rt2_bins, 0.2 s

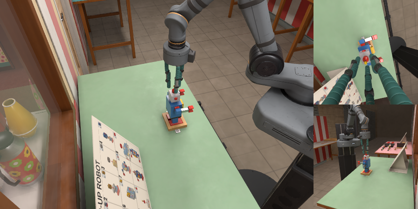R 480 218 231, 0 1 -100, -11 -99 -1, 36. Base. Camera -5 807 881, 50 -50 -71, -72 -69 -3

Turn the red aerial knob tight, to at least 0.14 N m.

0 128 127 121 127 129 130 183 128 128 128
